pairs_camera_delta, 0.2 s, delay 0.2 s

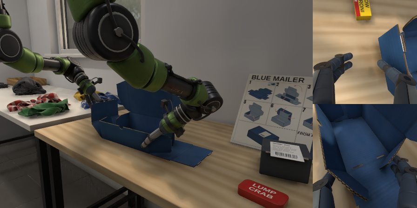R 20 120 782, -30 54 79, 84 -24 48, 124, tips 0 -71 146, 12 71 146, -12 69 147. L -267 23 1040, 39 85 36, 62 5 -78, 57, tips 0 38 145, 12 -36 146, -12 -37 147. Base. Camera 330, 1 -98 -21

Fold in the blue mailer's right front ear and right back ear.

R: position x=+0 y=-1 z=+3 rotation rx=+0.5 ry=+0.2 rz=-0.9 grip=-3 thumb thumb_x=+0 thumb_y=+1 thumb_z=+0 index index_x=+0 index_y=-2 index_z=+1 middle middle_x=+0 middle_y=+0 middle_z=+0 | L: position x=-3 y=-6 z=-28 rotation rx=-4.6 ry=-8.0 rz=+2.4 grip=+1 thumb thumb_x=+0 thumb_y=+0 thumb_z=+0 index index_x=+0 index_y=+0 index_z=+0 middle middle_x=+0 middle_y=+0 middle_z=+0 | base forward=+0 left=+0 turn_left=+0.0
